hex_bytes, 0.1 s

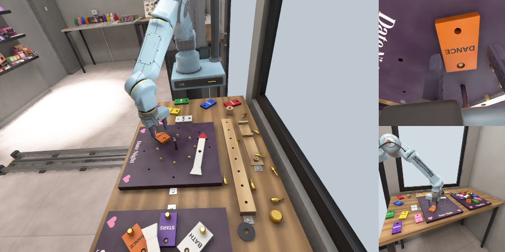R -180 435 516, -1 100 0, 70 0 71, 50. Base. Camera 471, -6 62 78, 99 10 0

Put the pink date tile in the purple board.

8A88817DF82486368B3FE800800800
